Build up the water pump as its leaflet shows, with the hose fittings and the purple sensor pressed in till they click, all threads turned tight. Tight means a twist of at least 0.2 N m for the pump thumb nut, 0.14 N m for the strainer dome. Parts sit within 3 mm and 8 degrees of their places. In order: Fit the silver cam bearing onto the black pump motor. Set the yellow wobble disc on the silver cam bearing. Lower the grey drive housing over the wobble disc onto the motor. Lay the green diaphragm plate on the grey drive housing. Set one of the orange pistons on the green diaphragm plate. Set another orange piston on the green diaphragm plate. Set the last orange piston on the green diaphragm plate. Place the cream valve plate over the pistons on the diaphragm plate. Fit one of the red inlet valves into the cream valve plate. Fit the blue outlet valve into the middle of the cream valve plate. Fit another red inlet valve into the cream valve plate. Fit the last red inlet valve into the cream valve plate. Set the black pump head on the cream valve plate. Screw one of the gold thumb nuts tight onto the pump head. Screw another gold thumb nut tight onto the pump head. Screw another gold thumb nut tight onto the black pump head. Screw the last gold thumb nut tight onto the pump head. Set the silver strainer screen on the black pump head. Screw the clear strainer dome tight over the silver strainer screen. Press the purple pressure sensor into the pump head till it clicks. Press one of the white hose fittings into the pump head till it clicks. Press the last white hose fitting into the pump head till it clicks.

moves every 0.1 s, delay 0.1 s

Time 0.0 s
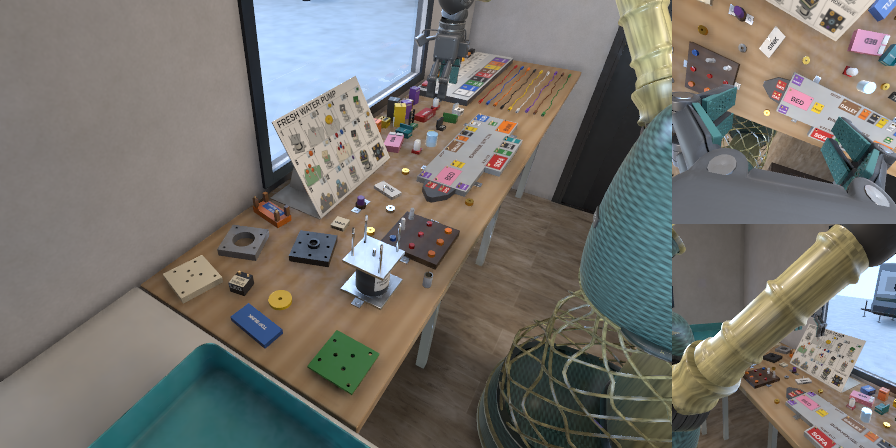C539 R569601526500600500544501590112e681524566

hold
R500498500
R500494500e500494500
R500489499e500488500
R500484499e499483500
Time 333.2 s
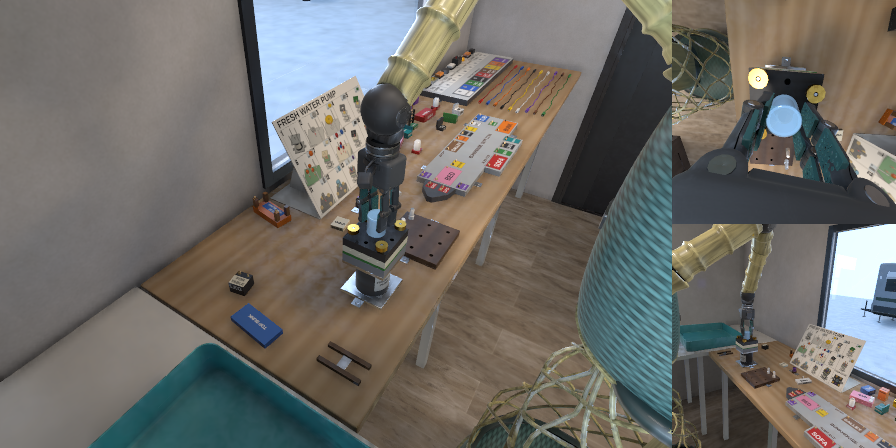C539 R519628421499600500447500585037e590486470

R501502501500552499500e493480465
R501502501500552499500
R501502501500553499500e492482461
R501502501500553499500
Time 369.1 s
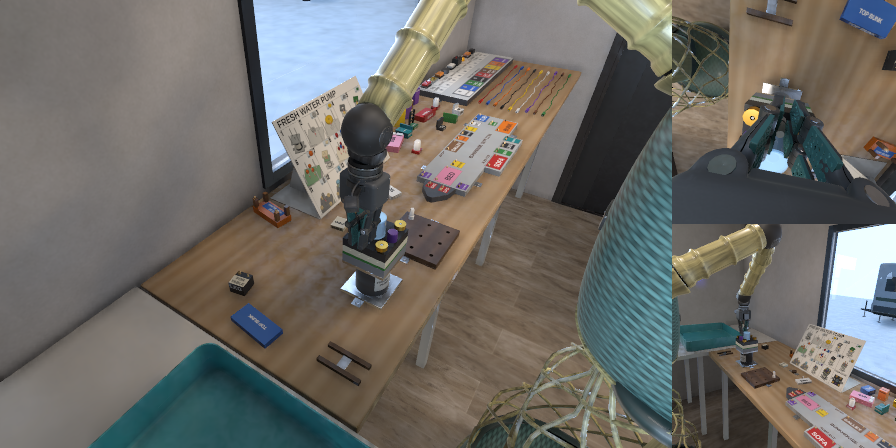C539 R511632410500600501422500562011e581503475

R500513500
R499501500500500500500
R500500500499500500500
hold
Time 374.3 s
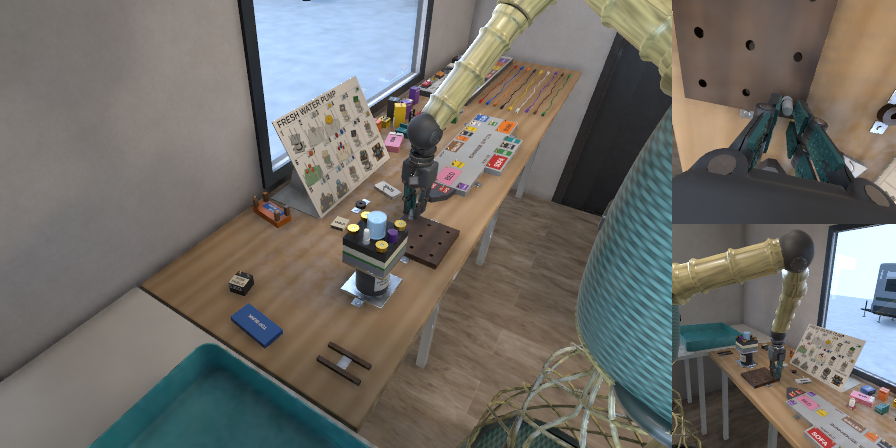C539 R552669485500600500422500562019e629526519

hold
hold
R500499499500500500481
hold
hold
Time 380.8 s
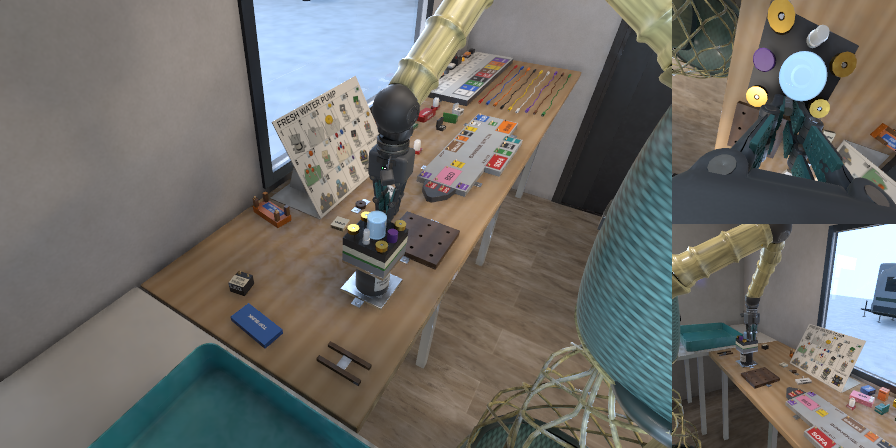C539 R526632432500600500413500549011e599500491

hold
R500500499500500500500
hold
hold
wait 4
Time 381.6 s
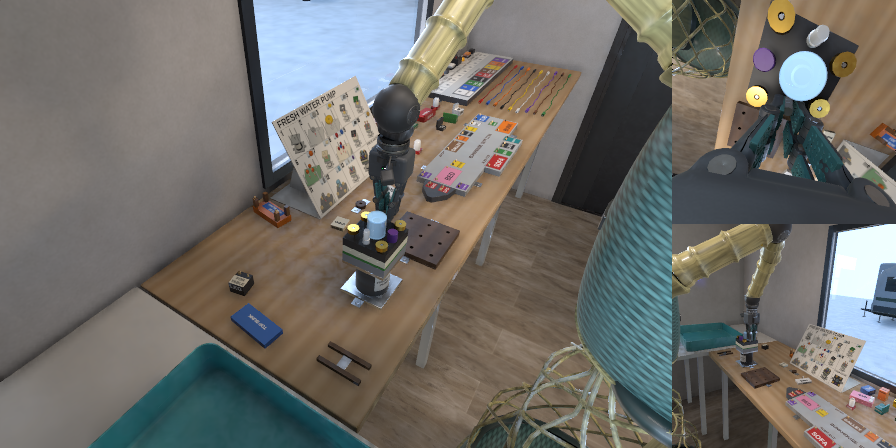C539 R526632432500600500413500549011e599500491

hold
R500500500500500500510
R500499499500500500508
R500498499
R500498500
hold
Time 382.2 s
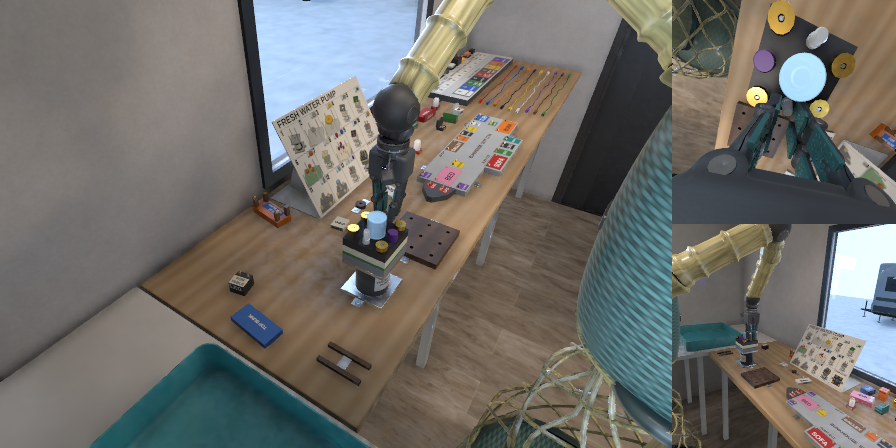C539 R525631432500600500413500549019e599500491

hold
R500498500
R500490499
R501482499
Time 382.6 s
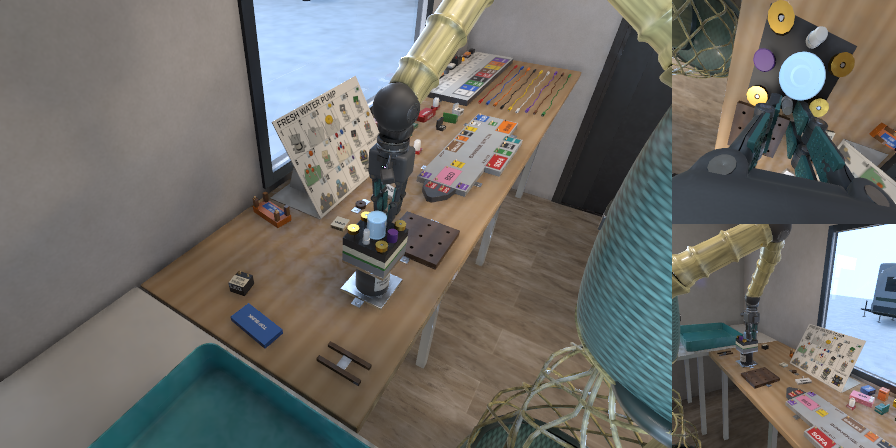C539 R525631432500600500413500549019e600500491

R501478500
R500479500e511493502
R499485500
R499492500
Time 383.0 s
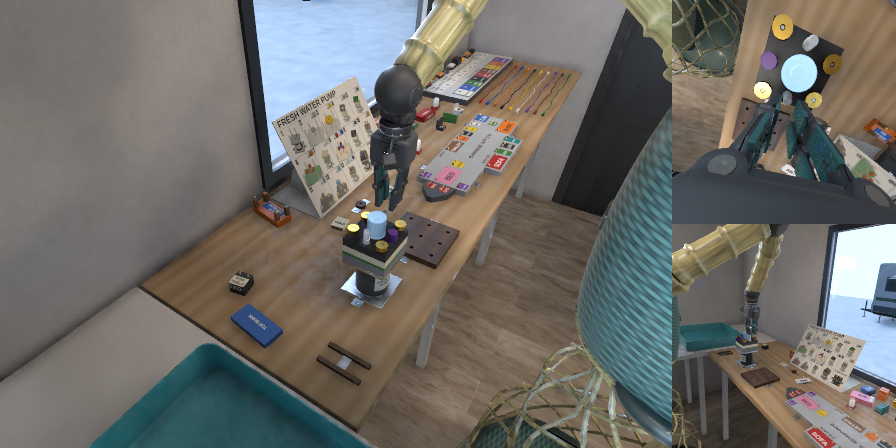C539 R526622432500600500413500549019e604496491

hold
hold
hold
hold
R500491500500500500540
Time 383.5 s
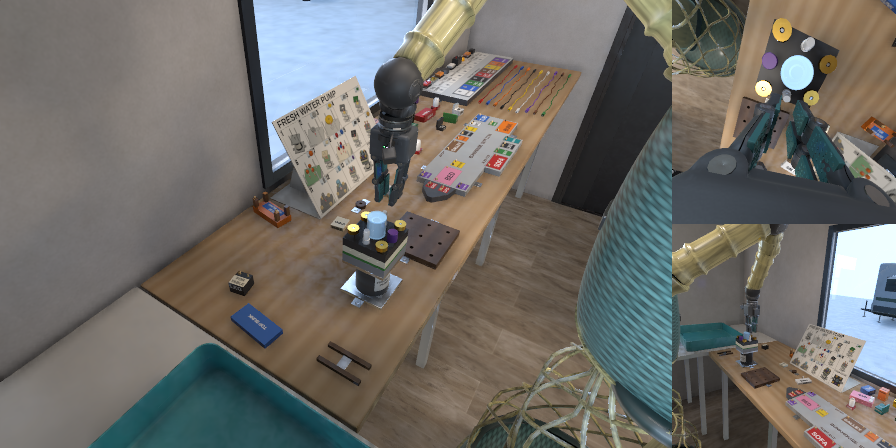C539 R526620432500600500413500549019e605495491

R501480499500500500540
R506466498500500500540e519486501
R513456497500500500540e528482502
R528458494500500500540e536479502
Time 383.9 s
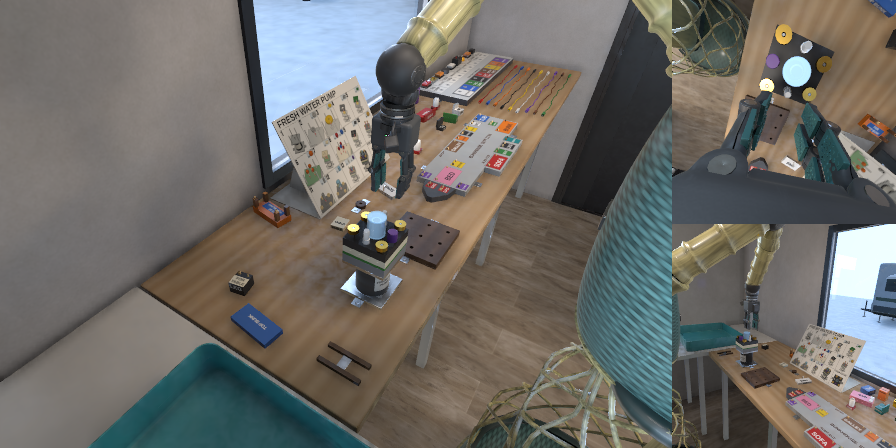C539 R527612432500600500413500549055e610491491

R541467491500500499540e541480502
R544478490500500499530e538484502
R539487491e531489502
R529493493e522493502
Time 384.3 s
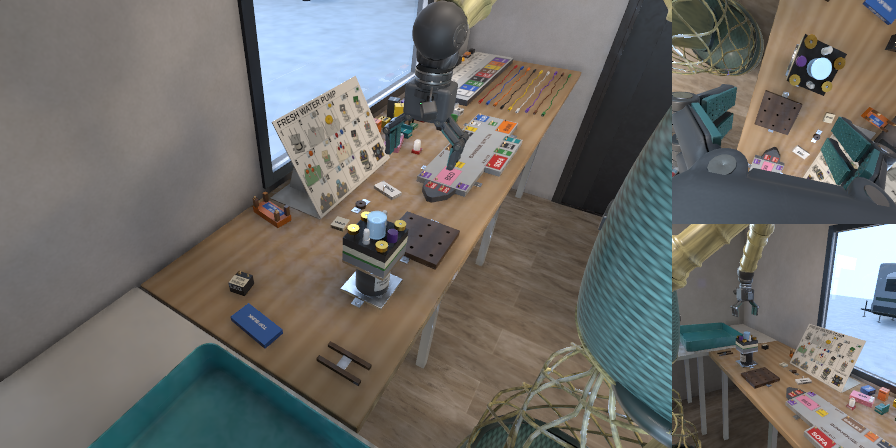C539 R544596428499600500413499549112e630482492

R520496496
R511498497
R505499498
hold
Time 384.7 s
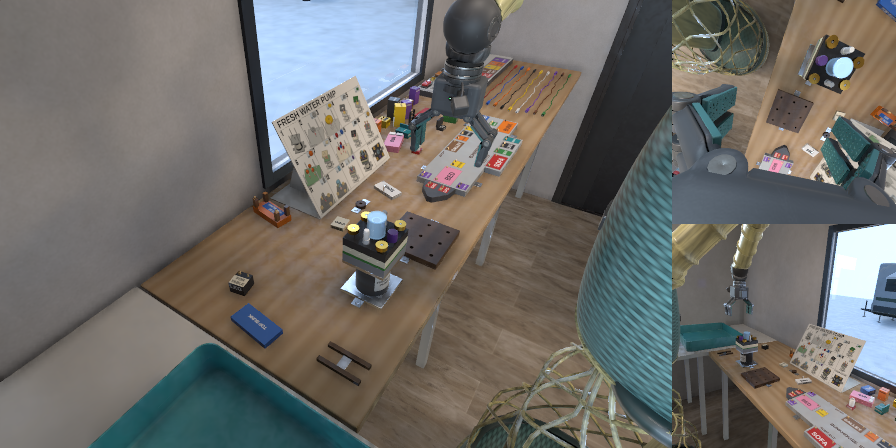C539 R552595426500600500413500549112e634480492

hold
hold
hold
hold
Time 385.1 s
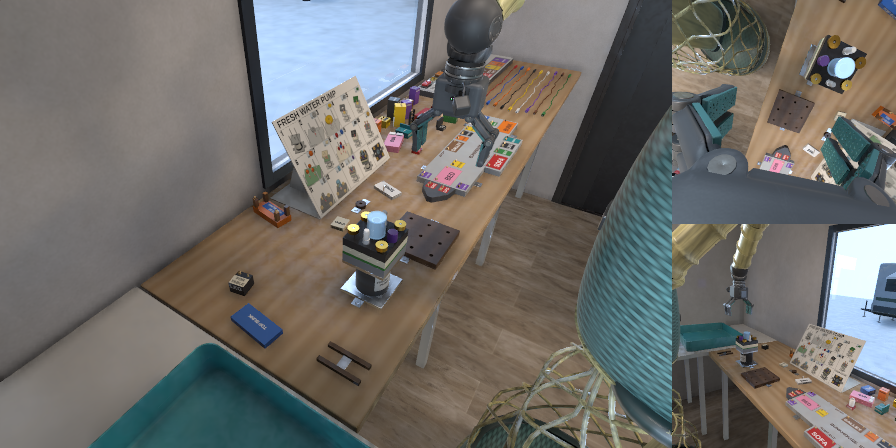C539 R552594426500600500413500549112e634480492

hold
hold
hold
hold
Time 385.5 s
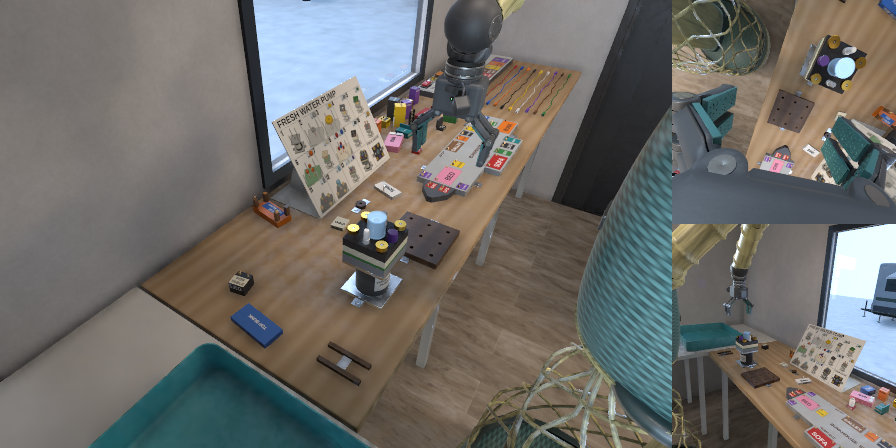C539 R552595426500600500413500549112e634480492

done
